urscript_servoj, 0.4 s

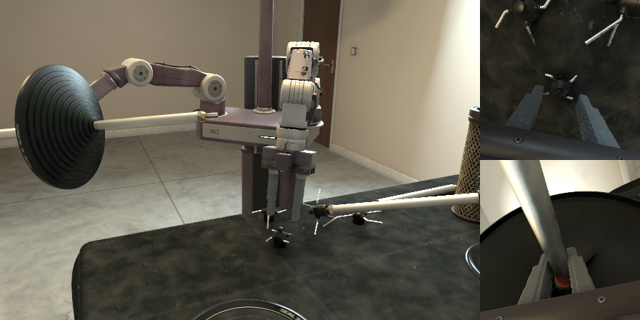R joints 31 69 55 100 80 153, 680 -268 236, 71 71 4, -7 12 -99, 22. L joints 12 56 55 4 57 -17, 610 286 80, 20 -1 -98, 6 100 0, 47. Torso joints 720. Camera 1355 500 465, -87 -37 -32, -40 92 0
servoj([0.5486, 1.2003, 0.9563, 1.7392, 1.3963, 2.6669]) # right
rq_move(205) # right
servoj([0.2059, 0.9851, 0.9559, 0.0661, 0.9993, -0.2983]) # left
rq_move(146) # left
set_torso([0.720])

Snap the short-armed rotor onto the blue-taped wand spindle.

servoj([0.5487, 1.1977, 0.9649, 1.7491, 1.4029, 2.6685]) # right
rq_move(255) # right
servoj([0.1992, 1.0822, 0.9473, 0.0613, 0.9017, -0.2774]) # left
